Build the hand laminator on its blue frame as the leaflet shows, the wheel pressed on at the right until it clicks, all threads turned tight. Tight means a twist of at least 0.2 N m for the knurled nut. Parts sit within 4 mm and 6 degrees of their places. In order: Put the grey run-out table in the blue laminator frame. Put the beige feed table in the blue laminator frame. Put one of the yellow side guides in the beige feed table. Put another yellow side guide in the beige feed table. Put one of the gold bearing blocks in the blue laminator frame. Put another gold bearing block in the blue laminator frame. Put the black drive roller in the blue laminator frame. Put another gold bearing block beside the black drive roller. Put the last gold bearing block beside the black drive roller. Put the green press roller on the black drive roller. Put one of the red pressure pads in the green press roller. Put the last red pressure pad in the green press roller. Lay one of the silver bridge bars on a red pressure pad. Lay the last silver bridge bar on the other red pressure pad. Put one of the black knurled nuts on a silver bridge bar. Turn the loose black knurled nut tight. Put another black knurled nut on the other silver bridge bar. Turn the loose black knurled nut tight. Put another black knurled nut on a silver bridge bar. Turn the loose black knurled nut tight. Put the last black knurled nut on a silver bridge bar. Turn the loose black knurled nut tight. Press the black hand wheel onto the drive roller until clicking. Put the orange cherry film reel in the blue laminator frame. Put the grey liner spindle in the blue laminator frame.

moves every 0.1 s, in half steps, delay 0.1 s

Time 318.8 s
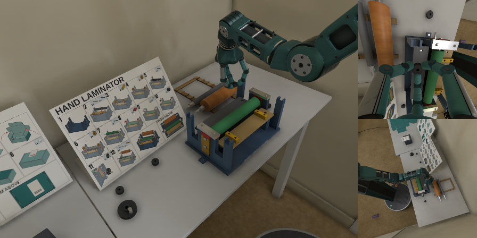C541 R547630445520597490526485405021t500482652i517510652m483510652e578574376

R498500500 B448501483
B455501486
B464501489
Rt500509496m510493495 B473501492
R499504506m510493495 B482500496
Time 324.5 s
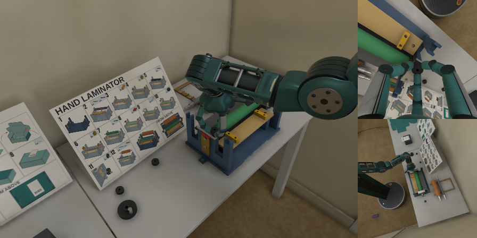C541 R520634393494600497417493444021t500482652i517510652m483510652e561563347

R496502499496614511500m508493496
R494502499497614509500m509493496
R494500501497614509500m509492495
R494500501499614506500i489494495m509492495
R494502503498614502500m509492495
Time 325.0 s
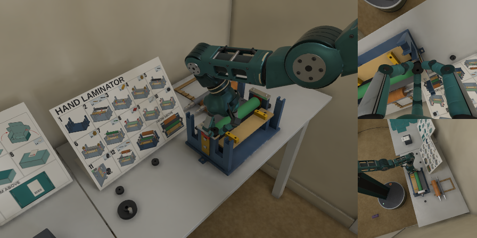C541 R520634393488599507411486544021t500482651i516510652m483510652e559555356

R494500503498616502500m509492495
R495500505500616502500m509492495
R495502505500614502500m509492495
R497502507501614504500m509492495
R497502507501614504500m509492495
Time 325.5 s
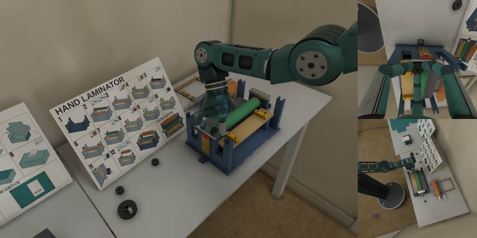C541 R520634393500599514495486599021t500482651i517510652m483510652e564559357

R499502506501616504500m509492495
R501502506500616502500m509492495
R501502506500616502500m509492495
R503502506502614502500m509492495
R505502505502614502500m509492495
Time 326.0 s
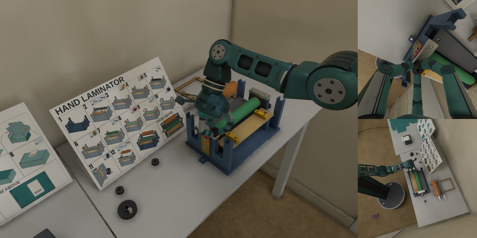C541 R519634393512599507584486553021t500482651i517510652m483510652e573569351

R505502503502616502500m509492495
R505502503502616500500m509492495
R504502501502614500500m509492495
R502502502502600502500m509492495
R500502502502558502500m509492495
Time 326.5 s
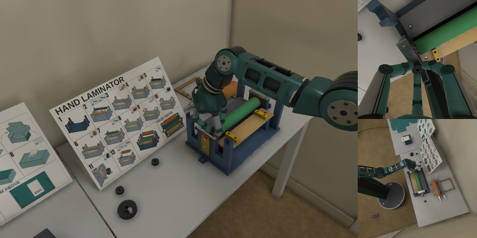C541 R519634393512599494589486456021t500482651i517510652m483510652e577574344

Rm509492495
Rm509492495
Rm509492495
R502502500t500506498i492496497m506494497
R502500500500496498500t500501499i498499499m502499499
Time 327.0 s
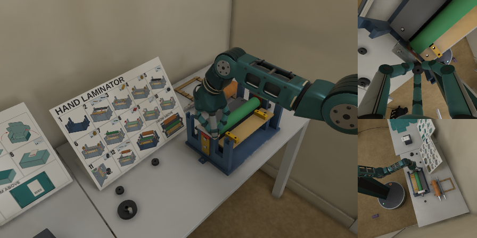C541 R519634393511599494585487449021t500483651i517510652m483510652e577575343

R502500498500488498500t500499500i501500500m499500500
R502500498500476500500t500499500i501501500m499501500
R504500497498458500500t500498500i502501500m498501500
R504500499498424500500t500498500m498501500
R504500499500394500500t500497500i503502500m497502500
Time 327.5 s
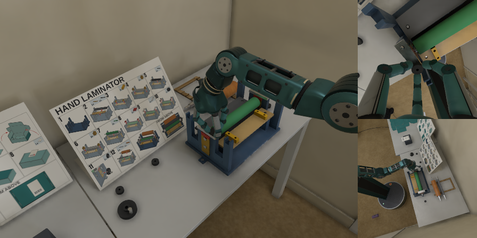C541 R520634393514599498597486481027t500478652i519511653m481511653e577574345

R502500500500382500500t500498499
R500498502500382500500
R498498502500382500500t500500499
R498498502498380500500t500501500
R498498502498380500500
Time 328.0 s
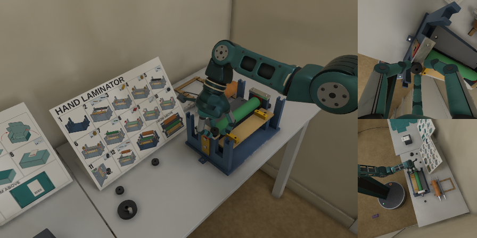C541 R520634393508599511560486578032t500476651i521512653m478512653e571567353

R498498502500382500500
R498500500500382500500
R500498500500382500500
R500498500500382500500
R500498500500380498500
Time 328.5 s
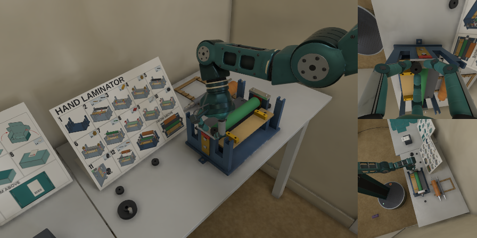C541 R520634393493599513458486589032t500476652i521512653m478512653e562556358

R498498498500380498500t500501500
R498500498500382500500
R498500498500382500500
R500500500502382500500
R500500500502380500500
